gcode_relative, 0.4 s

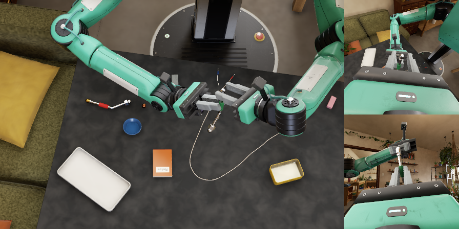R 644 -95 331, 41 68 60, 79 -60 15, 12. L 641 -84 400, -58 -66 -49, -70 71 -13, 32. Camera 1323 -272 1718, -42 3 -91, 1 100 3

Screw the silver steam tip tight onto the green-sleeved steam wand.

T1 G91 G1 X0.0 Y0.0 Z0.0 A0.0 B0.0 C0.0 S0.0
T2 G91 G1 X-2.4 Y-2.8 Z1.9 A22.5 B-20.2 C2.8 S31.9
